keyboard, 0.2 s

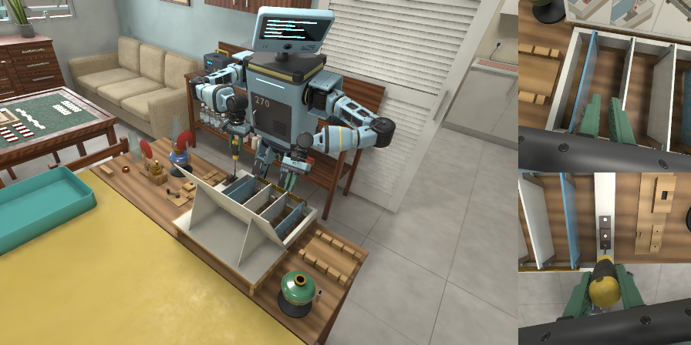R -58 681 1111, -1 100 -1, -90 0 43, 32. L 178 753 925, -25 84 -48, -78 13 62, 13. Base. Camera 942, 4 59 80, 100 -7 0

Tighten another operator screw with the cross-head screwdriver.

R> d1 q24 x32
